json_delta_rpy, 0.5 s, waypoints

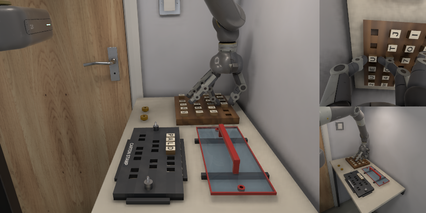R 701 188 52, 0 0 -100, -98 19 -1, 28, tips 0 -27 176, 30 123 159, 0 24 178, -30 125 157. Camera 347 -590 354, 13 92 -36, 99 -16 -4

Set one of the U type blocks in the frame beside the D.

{"arm": {"position": {"x": 0.0, "y": -0.9, "z": -5.2}, "rotation": {"roll": 0.0, "pitch": -0.1, "yaw": 0.0}, "grip": 0.05, "thumb": {"thumb_x": 0.0, "thumb_y": 2.4, "thumb_z": 0.2}, "index": {"index_x": 0.0, "index_y": 2.7, "index_z": -2.0}, "middle": {"middle_x": 0.0, "middle_y": -3.6, "middle_z": 0.0}, "ring": {"ring_x": 0.0, "ring_y": 0.4, "ring_z": 0.2}}}
